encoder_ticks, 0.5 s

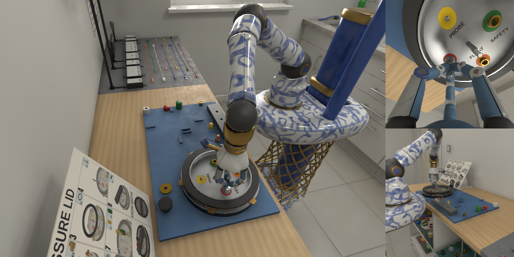R joints -8 52 51 89 -45 61 -124, 456 338 86, 0 1 -100, -97 -24 0, 5, tips 0 -10 146, 10 4 146, -8 6 146. Torso joints 526. Base. Camera 675 700 639, -20 -74 -64, -97 25 3
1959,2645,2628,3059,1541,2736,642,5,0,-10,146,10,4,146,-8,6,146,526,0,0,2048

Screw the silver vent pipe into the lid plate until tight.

1870,2579,2470,3060,1688,2675,1293,0,0,-1,141,-5,-1,138,3,-4,138,526,0,0,2048
